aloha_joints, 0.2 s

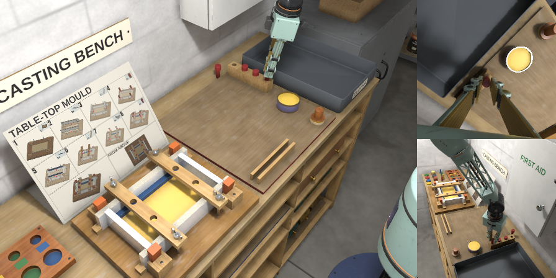R joints 15 34 112 14 29 -63, 751 -149 105, 13 8 -99, -59 81 -1, 24. Torso joints 131. Camera 85 977 996, 47 -54 -70, -76 -65 0
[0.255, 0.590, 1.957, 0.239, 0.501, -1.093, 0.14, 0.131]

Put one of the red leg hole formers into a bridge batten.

[0.244, 0.550, 1.938, 0.211, 0.566, -1.051, 0.10, 0.131]
